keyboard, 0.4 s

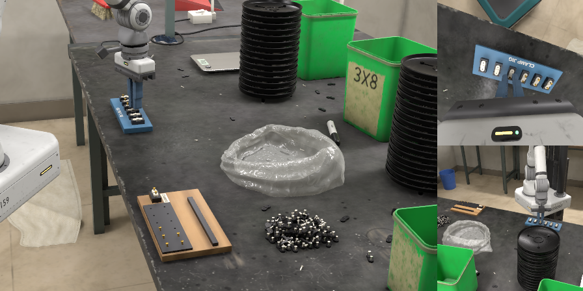R -190 581 1510, 0 100 0, -64 0 76, 9. Camera 1385, 1 42 91, 100 -3 0

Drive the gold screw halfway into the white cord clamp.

> q51
